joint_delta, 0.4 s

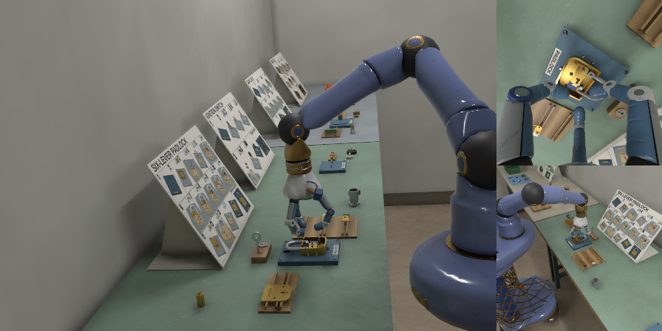R joints -81 -57 -110 111 -62 66 21, 332 -324 59, -5 2 -100, 92 -38 -5, 33, tips 0 -24 133, 22 13 133, -21 12 133. Torso joints 560. Base. Camera 707 1006 617, -18 -95 -27, -97 21 -10

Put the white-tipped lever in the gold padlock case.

R521505508514489475500498t500501500i499499499m500500500 B500500500
